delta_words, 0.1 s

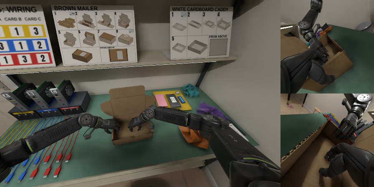R -35 614 333, -5 100 0, -99 -5 -9, 31, tips 14 17 104, 18 61 106, 3 61 105, -11 61 102, -23 63 91. L -169 575 298, 13 99 4, -96 14 -23, 33, tips 12 -16 105, 18 -62 105, 3 -61 105, -11 -61 102, -23 -62 91. Base. Head -8 40. Camera 630, 0 65 76, 100 0 0

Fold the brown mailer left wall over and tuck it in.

R right 1 down 7 near 1 tipleft 1 open 1t500499501l500500500 L left 6 up 34 tipright 1 close 2t500499500i500500500m500499501r500501500l500500500 B500500500
